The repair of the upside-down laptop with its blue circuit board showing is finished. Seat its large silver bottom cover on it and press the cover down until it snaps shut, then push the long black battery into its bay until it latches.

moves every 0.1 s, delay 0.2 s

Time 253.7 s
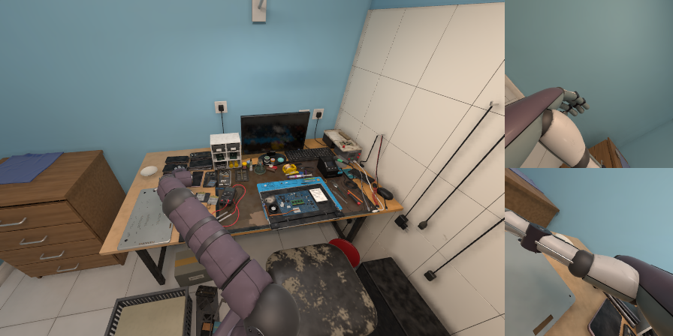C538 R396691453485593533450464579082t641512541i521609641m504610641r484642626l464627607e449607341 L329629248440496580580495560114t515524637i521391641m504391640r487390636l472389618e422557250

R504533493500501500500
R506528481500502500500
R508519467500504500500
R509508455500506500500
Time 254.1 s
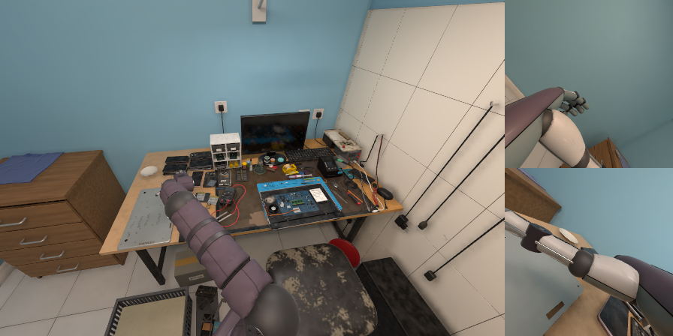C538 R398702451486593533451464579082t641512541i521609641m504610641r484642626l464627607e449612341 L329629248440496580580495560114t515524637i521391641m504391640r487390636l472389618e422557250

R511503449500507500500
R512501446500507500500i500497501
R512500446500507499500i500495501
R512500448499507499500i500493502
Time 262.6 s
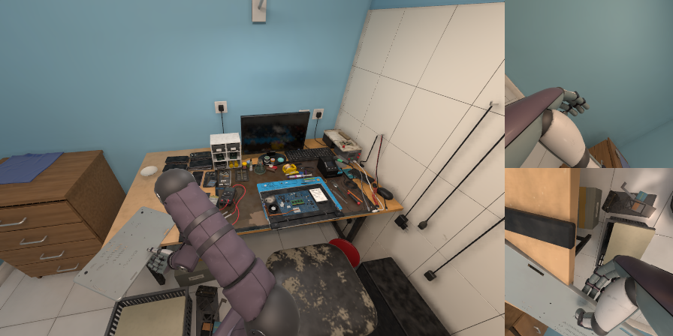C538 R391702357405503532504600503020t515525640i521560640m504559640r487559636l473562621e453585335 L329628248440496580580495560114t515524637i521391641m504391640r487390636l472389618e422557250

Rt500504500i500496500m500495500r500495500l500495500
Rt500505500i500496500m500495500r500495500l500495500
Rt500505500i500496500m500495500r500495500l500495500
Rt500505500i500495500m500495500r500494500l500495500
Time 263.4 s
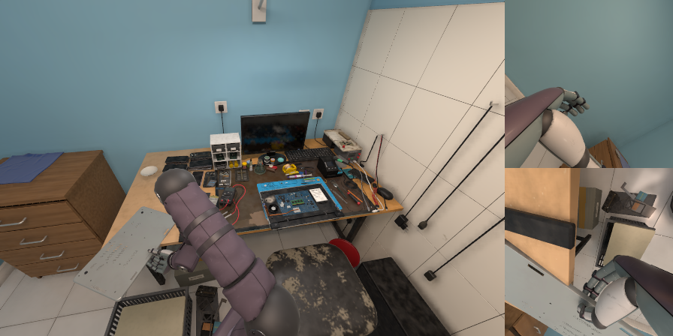C538 R391702357405503532504600504000t515533640i521548641m504548641r487548637l473549621e453585335 L329628248440496580580495560114t515524637i521391641m504391640r487390636l472389618e422557250

Rt503531487i498487493m500492495r501496498
Rt505539481i498482490m501489494r501495497
Rt505537482r501494497l500497499
R500500499i499482490m501488494
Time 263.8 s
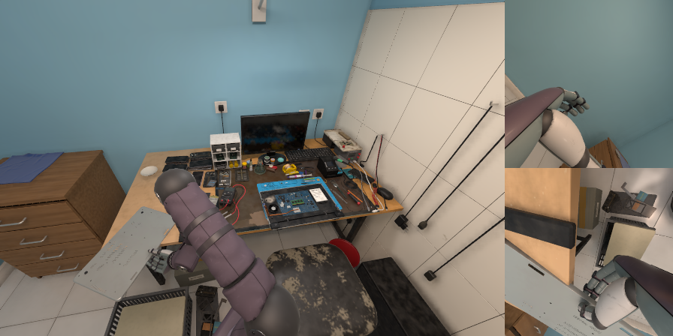C538 R391702357405503532504600504000t515536639i519547640m504548641r487548636l473547621e453585335 L329628248440496580580495560114t515524637i521391641m504391640r487390636l472389618e422557250

hold
R500495499
R501485500500500501500t503538481i493485491m501490494
R501471500501500502500
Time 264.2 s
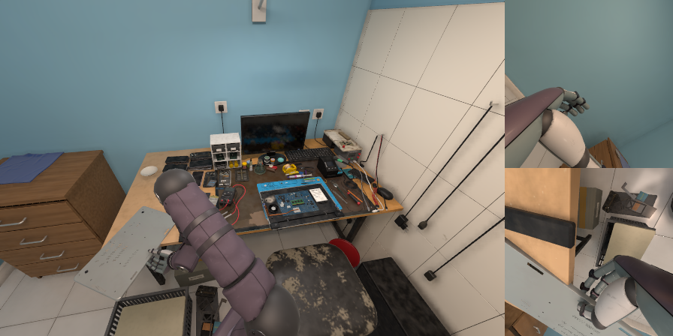C538 R391702356405503531504600504000t518535639i527546639m504546640r488547636l473544620e453585335 L329628248440496580580495560114t515524637i521391641m504391640r487390636l472389618e422557250

R501460500502500503500i493483491l500501500
R500453499502500504500t503536482i497481490m501488493
R500450499502500504500
R500452499502500504500
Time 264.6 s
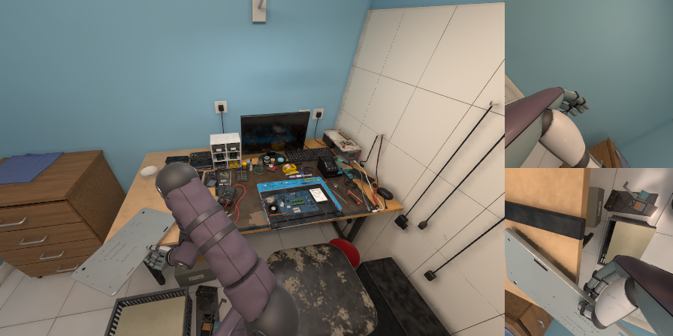C538 R391691357405500532502600505000t517537639i522548640m504547640r488545635l473545620e458576333 L329628248440495580580495560114t515524637i521391641m504391640r487390636l472389618e422557250

R500457499502500504500m501489494r500498500l500499500
R500468499
R500481499
Rr501497499
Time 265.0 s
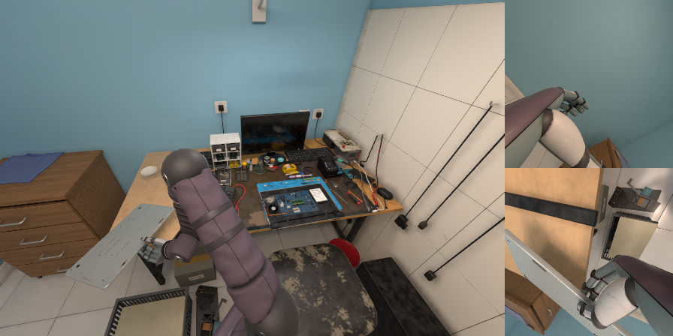C538 R391677356405496532498600507000t517536639i523548640m505547640r487545635l473544620e466566330 L329628248440495580580495560114t515524637i521391641m504391640r487390636l472389618e422557250

hold
hold
R512497506501503501500
R525496513501507501500
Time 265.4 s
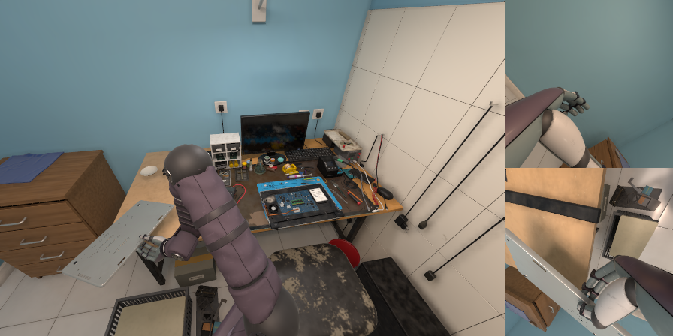C538 R391675356405496531498600507000t517536639i523548640m505547640r488545636l473544620e467564329 L329628248440496580580495560114t515524637i521391641m504391640r487390636l472389618e422557250

R540494521501511501500
R548493526501513501500
R554492529501515500500
R558492531501516500500
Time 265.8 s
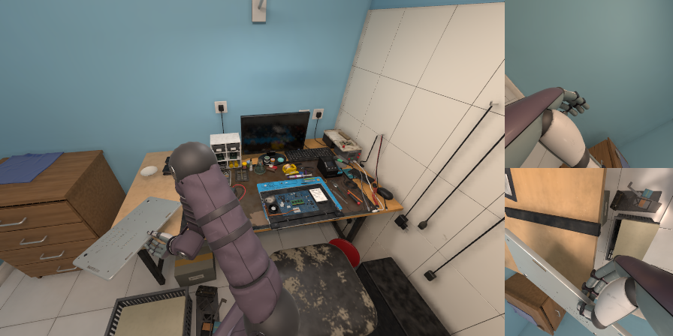C538 R399674361408495539498600508000t517536639i523548640m505547640r488544636l473544620e469563330 L329628248440496580580495560114t515524637i521391641m504391640r487390636l472389618e422557250

R560492531501517500500
R560492532501517500500t501537482i495480489l500501500
R559491532501517500500
R559492532501517500500
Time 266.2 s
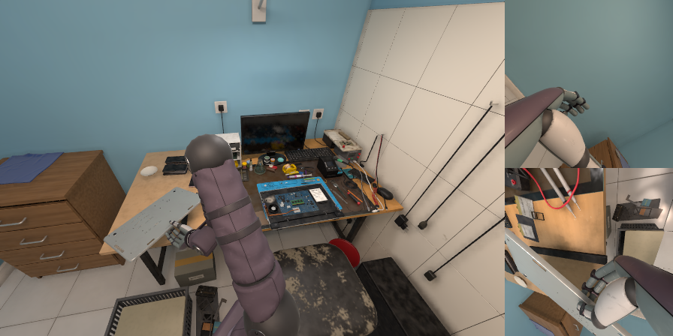C538 R421672374418496557501600509000t517536639i523548640m505547640r488544636l473544620e480559332 L329628248440495580580495560114t515524637i521391641m504391640r487390636l472389618e422557250

R559492532500517500500
R559492533501517500500
R559491533501517499500
R560492532501517499500
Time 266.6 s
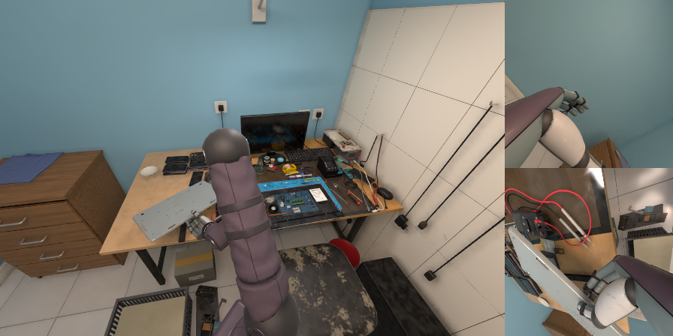C538 R441669386430496572503600508000t517536639i521548640m505547640r488544635l473545620e489556333 L329628249440496580580495560114t515524637i521391641m504391641r487390636l472389618e422557250

R560492531501516499500
R561493529501516500500
R563494524501514500500
R565495518500513500500
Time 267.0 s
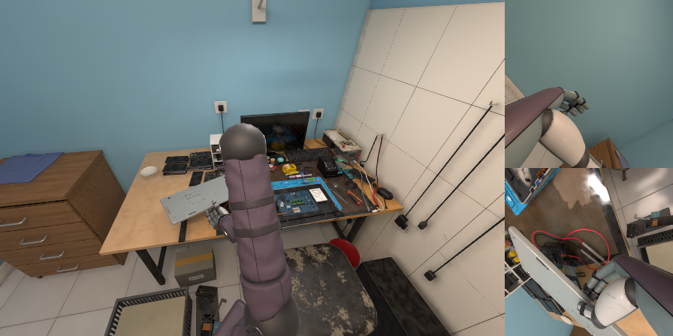C538 R462667397445497583507599508000t517536639i521548640m505547640r488544635l473545620e497554333 L328628249440496580580495560114t515524637i521391641m504391640r487390636l472389618e421557250

R568497511500511500500
R569498505500510500500
R569500500500509500500t500536482l500499500
R570500498500508500500
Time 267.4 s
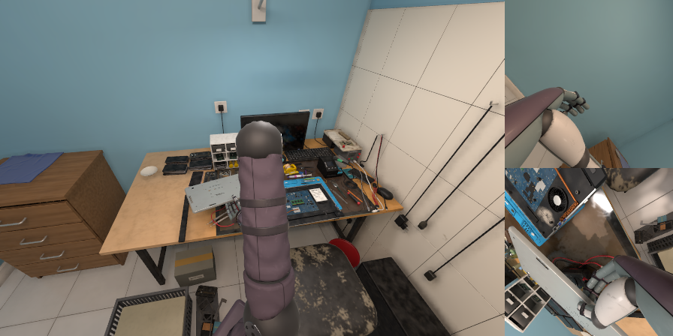C538 R485667402456498590508599507000t517536639i521548640m505547640r488544635l473545620e506553333 L328628249440496580580495560114t515524637i521391641m504391640r487390636l472389618e421557250

R569501497500507500500
R570501497500507500500e516503505
R570500497500507500500e514505506
R570500497500508500500
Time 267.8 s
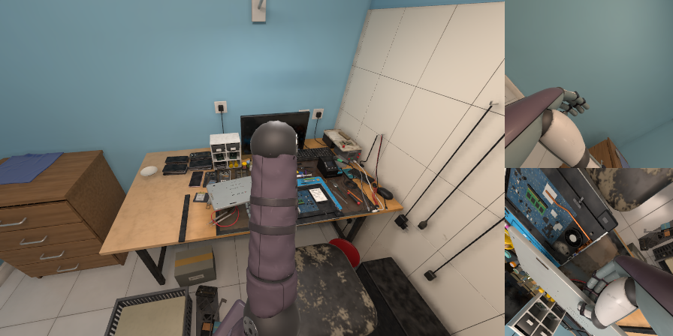C538 R508667402464498593509599505000t517536639i521548640m505547640r488544635l473544620e513554334 L328628249440496580580495560114t515524637i521391641m504391640r487390636l472389618e421557250

R570501497500508500500
R570501497500508500500
R570501497500507499500
R569502497500507499500
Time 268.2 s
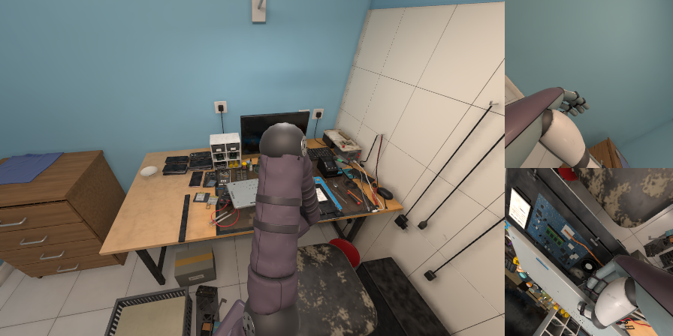C538 R532668401473499596509600503000t517536639i521548640m505547640r488544635l473544620e518556336 L328628249440496580580495560114t515524637i521391641m504391640r487390636l472389618e421558250

R565506498500506499500
R560510500500505500500
R550515502
R541518503
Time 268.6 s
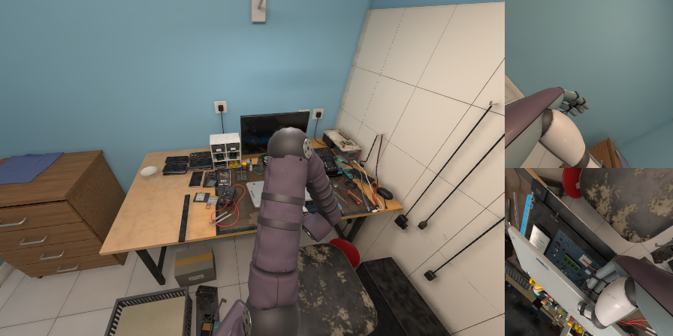C538 R554670401479500598510599502000t517536639i521548640m505547640r488544635l473544620e522562342 L328628249440496580580495560114t515524637i521391641m504391640r487390636l472389618e421558251

R531518503
R523515503
R514509502
hold
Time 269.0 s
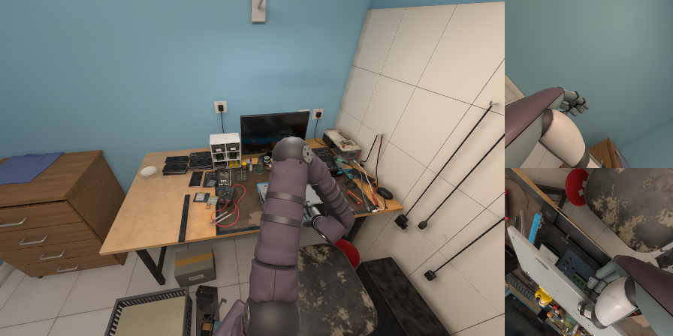C538 R566676402480500598510599502000t517536639i521548640m505547640r488544635l473544620e526572349 L328628249440496580580495560114t515524637i521391641m504391640r487390636l472389618e421558250

hold
hold
R499502499501500498500
R498506500501499497500
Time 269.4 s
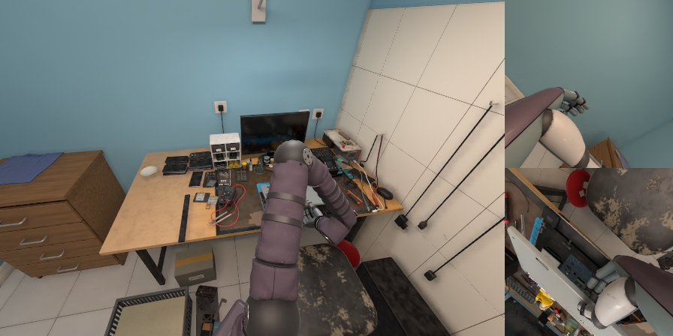C538 R568677403481500598510599502000t517536639i521548640m505547640r488544635l473544620e527574350 L328628248440496580580495560114t515524637i521391641m504391640r487390636l472389618e421558250

R497510500502498497500
R497512500501498497500
R498510500499499497500
R499508499495500497500
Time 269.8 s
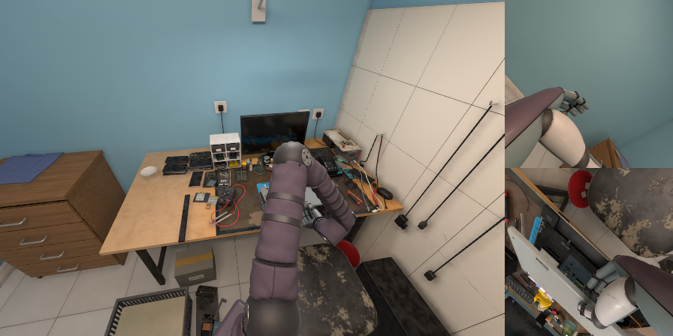C538 R567680403479500598513599503000t517536639i521548640m505547640r488544635l473544620e527576352 L328628249440496580580495560114t515524637i521391641m504391640r487390636l472389618e421558250

R499504499491502498500t499537482m500488494r500499500l500501500e487493498
R500502498489502498500
R499500499488502498500
R500499499488502497500r500497499l500499500
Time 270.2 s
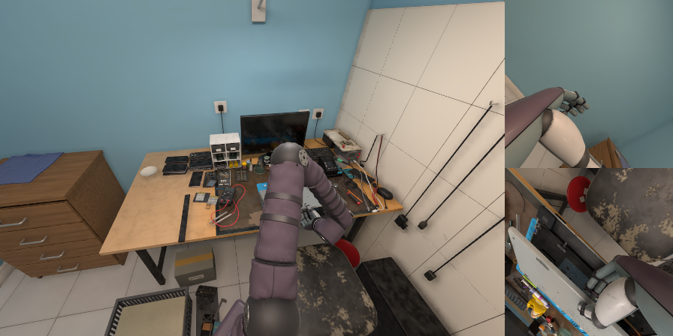C538 R567683403480507598516599496000t516536639i521548640m504547640r488544636l473544620e525577353 L328628248440496580580495560114t515524637i521391641m504391640r487390636l472389618e421558250

R500500499485502498500
R500500498483502500500
R500501498480502501500
R501501499479502500500t501536482r501495498l500501500
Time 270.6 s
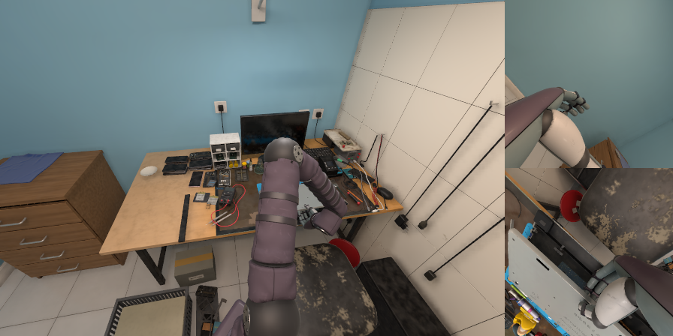C538 R566685403482525595518596478000t515537639i521548640m504547640r487545637l473544620e519571350 L328628249440496580580495560114t515524637i521391641m504391640r487390636l472389618e421557250

R501502500479502499500
R501502500480502497500t501535482m501488493r502493497
R501502500481502496500
R500502500482502496500l500498499
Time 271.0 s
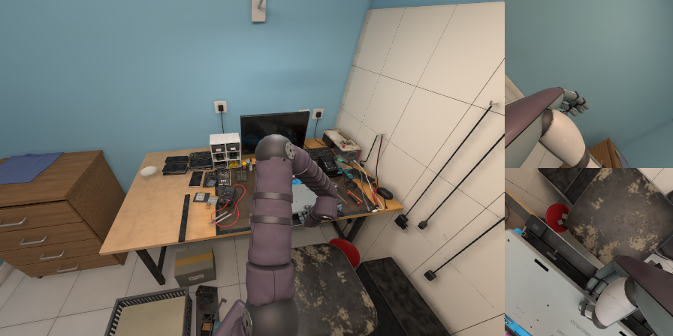C538 R567687402484547587518588456000t515537639i521549640m503547641r486547638l472546620e512569349 L328628249440496580580495560114t515524637i521391641m504391640r487390636l472389618e421557250

R500503500484502496500
R500502500487502497500m502487492r502491495l501496498
R500501499491501498500
hold
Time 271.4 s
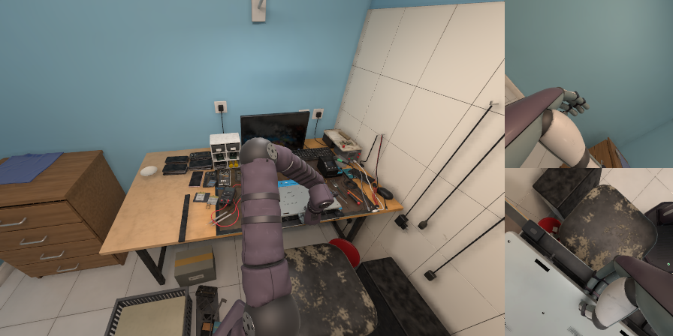C538 R567689402488563577522577441000t515537639i521549641m503547641r486547638l472548621e502574352 L328628248440496580580495560114t515524637i521391641m504391640r487390636l472389618e421557250

hold
Rt501534484
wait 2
R500499500t500518493i499489494m501493496r502495498l500497499
Rt500500499i500499500m500499500r500499500l500501500
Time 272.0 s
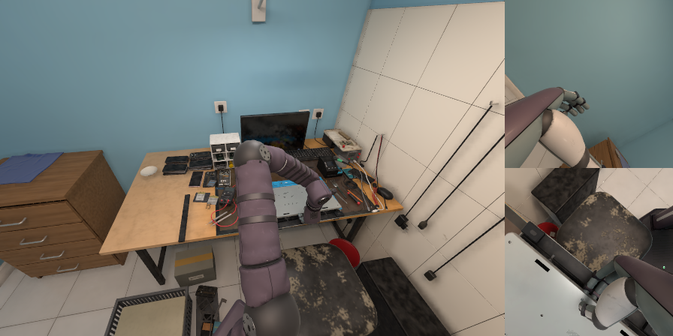C538 R567689402489565575522575438000t515537639i521550641m503547641r486548638l472548621e500575353 L328628248440496580580495560114t515524637i521391641m504391640r487390636l472389618e421557250

R500498500498500501500t500498500i500502500m500502500r500502500l500502500
R500496500t500496501i500504500m500504500r500504500l500503500
R500496499t500490500i500510499m500509498r500514499l500511500
R500496497t500476500i500522498m499527500r502526497l500523499
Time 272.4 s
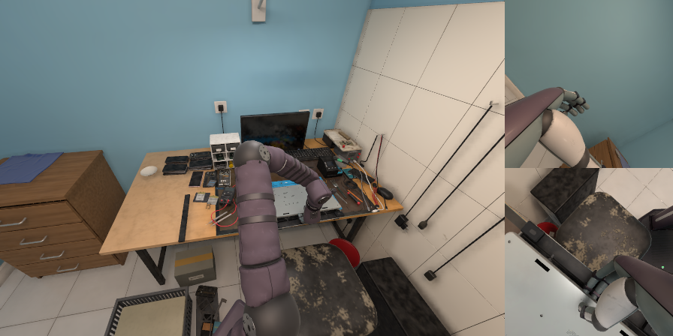C538 R567689402488566574522574437002t515534639i521553641m502550642r486550639l472550621e499576353 L328628248440496580580495560114t515524637i521391641m504391640r487390636l472389618e421557250

R501496494t500470500i500530498m501528499r501527498l500531500
R502496490t500468501i499537498m501536498r502524499l501530501
R503496485t500473501i499533499m502534499r500524500l501527500
R503492482i500520500m503531498r500518500
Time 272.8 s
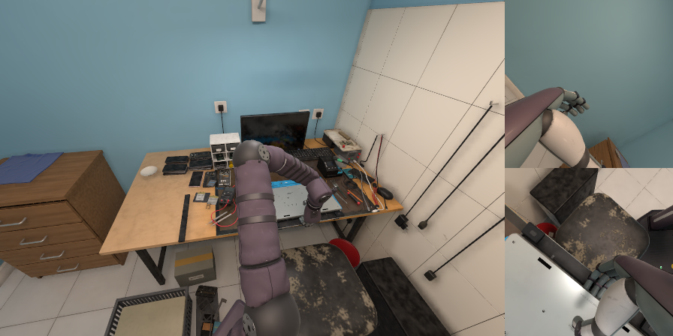C538 R567687401488566574521574437065t515502640i521585639m503578640r487581636l472584622e500575352 L328628249440496580580495560114t515524637i521391641m504391640r487390636l472389618e421557250

R502474486500498499500t500492499m503528496r500511499
R501456493498493496500i501510500m502524497r500506499l500504499e485478482
R500454507495481488500i500501501m499503501r500502500
R499466517491468480500i500496501m498488504
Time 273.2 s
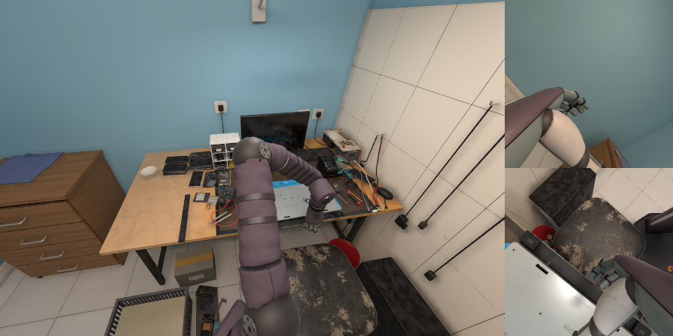C538 R568681397487567573524573436110t515485640i521605640m506615636r488600636l473601621e498569348 L328628249440496580580495560114t515524637i521391641m504391640r487390636l472389618e421557250

R497481525488459475500i500495501m498485504
R497487528487455472500i500496500r500499500
R496489528486454472500i500498500
R495490528486454472500
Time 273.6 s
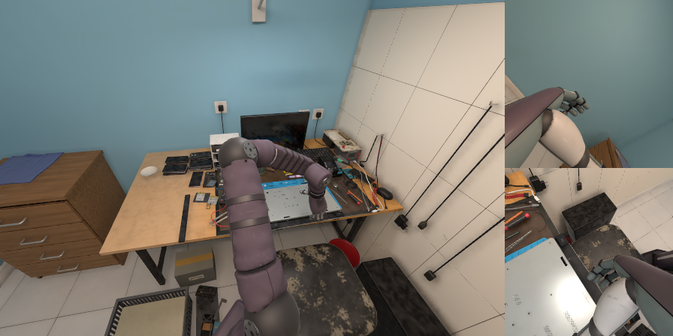C538 R567673403479580556565555447101t515484639i521600641m504601640r488601636l473602621e489572348 L328629249440496580580495560114t515524637i521391641m504391640r487390636l472389618e421558250

R494491528486454472500m500499500
R493492528487454472500
R493493527488454473500
R493494528488453476500
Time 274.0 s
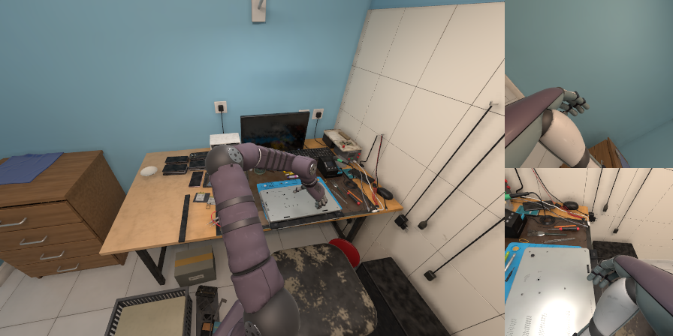C538 R566670411484594531596522485100t515484639i521599641m504600641r488600636l473602621e480577348 L328629248440496580580495560114t515524637i521391641m504391640r487390636l472389618e421558250

R494498530489450483500
R493503532490448491500
R494505534490446497500
R494505535490446500500
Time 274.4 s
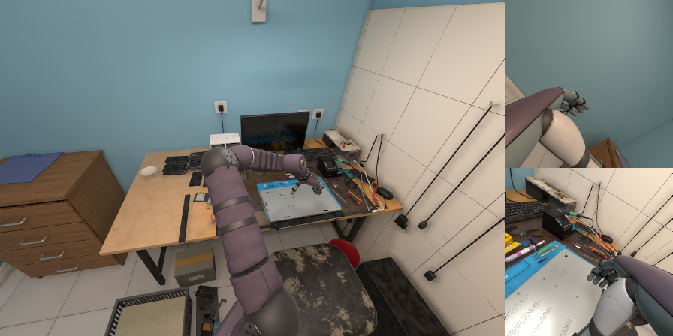C538 R564671420493599510592502539100t515484639i521599641m504600641r488600636l473602621e483575348 L329629248440496580580495560114t515524637i521391641m504391640r487390636l472389618e421558250

R493504536490446500500
R493502536490446500500e576498503
R492501536491446501500e567512508
R493501534491447501500
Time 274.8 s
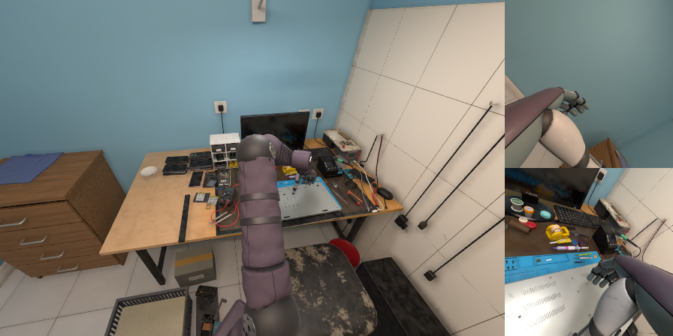C538 R561674431493599492552511585100t515484639i521599641m504600641r488600636l473602621e508569349 L328628248440495580580495560114t515524637i521391641m504391640r487390636l472389618e421558250

R493502531491450501500
R493506527492456501500
R496517518494469502500
R498526509497483502500
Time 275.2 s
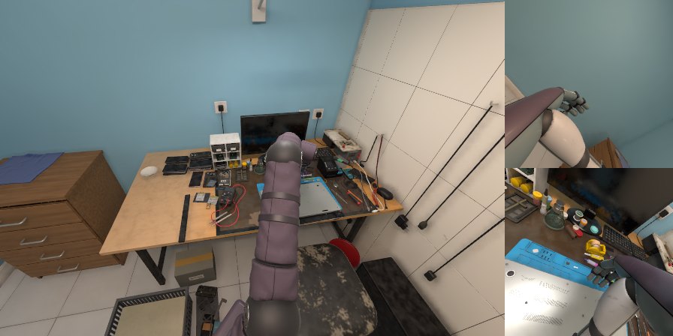C538 R559675441502598480502520598100t515484639i521599641m504600641r488600636l473602621e521575352 L328629248440495580580495560114t515524637i521391641m504391640r487390636l472389618e421558250

R500524502
R500513499
hold
hold
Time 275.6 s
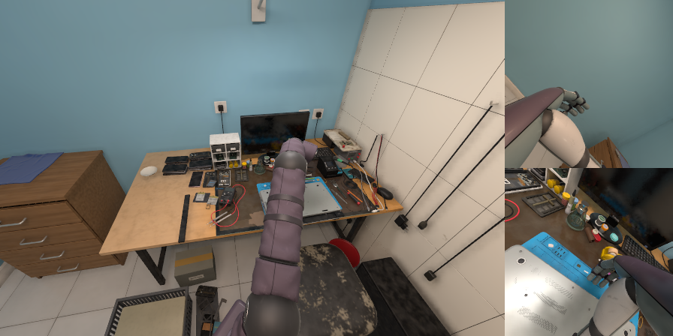C538 R559682444505597476481524595100t515484639i521599641m504600641r488600636l473602621e528587357 L328629248440496580580495560114t515524637i521391641m504391640r487390636l472389618e421558250

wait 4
R499499499
hold
hold
hold
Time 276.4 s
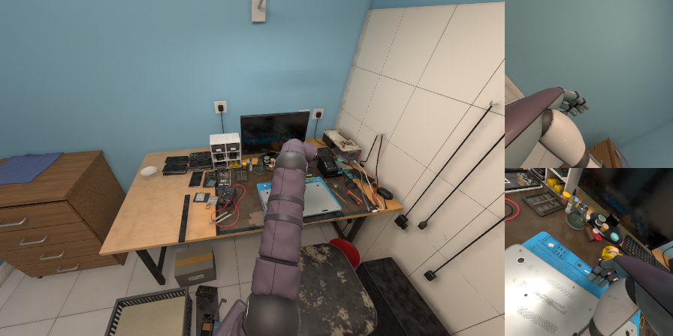C538 R558683444505597477482524595100t515484639i521599641m504600641r488600636l473602621e528587357 L328629248440496580580495560114t515524637i521391641m504391640r487390636l472389618e421558250

R500509499
R499519499
R499525498
R500523498500499500500
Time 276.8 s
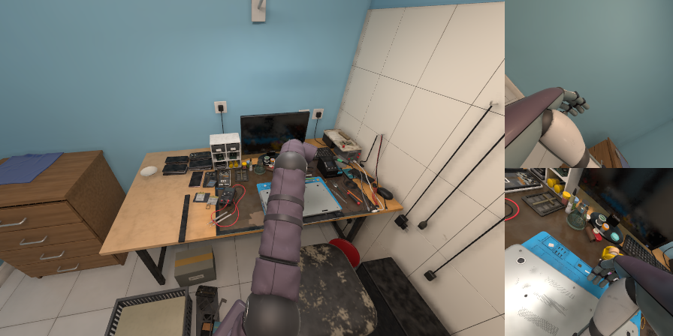C538 R558685444505597476482524595100t515484639i521599641m504600641r488600636l473602621e528589358 L328629248440496580580495560114t515524637i521391641m504391640r487390636l472389618e421558250

R501518498
R501514497
R501508495
R501504492
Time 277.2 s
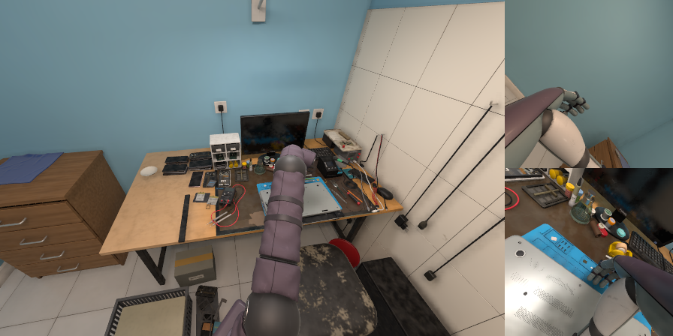C538 R558692444505597476481524595100t515484639i521599641m504600641r488600636l473602621e529592359 L328629248440496580580495560114t515524637i521391641m504391640r487390636l472389618e421558250

R502500491
R502498491
R501497493
R501495495
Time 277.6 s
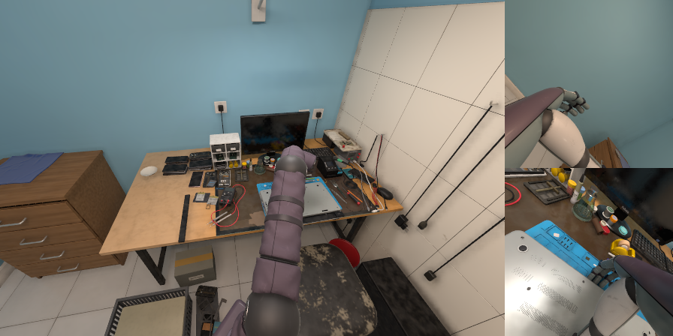C538 R559694442505597476481524595100t515484639i521599641m504600641r488600636l473602621e529591359 L328629248440496580580495560114t515524637i521391641m504391640r487390636l472389618e421558250

R500494497
R501493497
R500493497
R501493496
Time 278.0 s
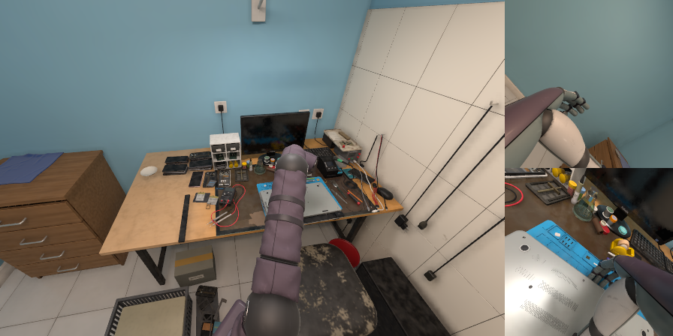C538 R559693441505597476481524595101t515484639i521600641m504600641r488600636l473602621e529589358 L328629248440496580580495560114t515524637i521391641m504391640r487390636l472389618e421558250

hold
R501496498i500498500m500498500
R500495501
R500490501
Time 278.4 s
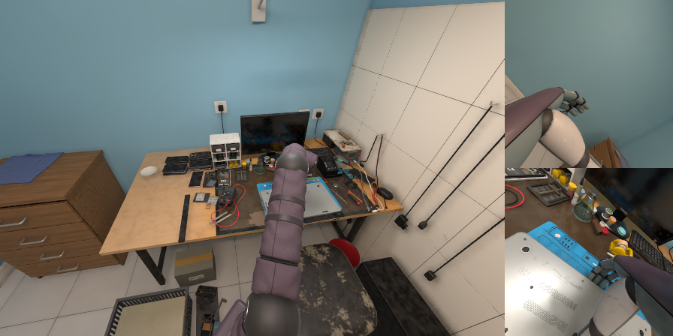C538 R559691440505597476481524595101t515484639i521601640m504601641r488600636l473602621e529588357 L328629248440496580580495560114t515524637i521391641m504391640r487390636l472389618e421558250

R501481493
R504473481
R507477466
R509486456i500501500m500501500
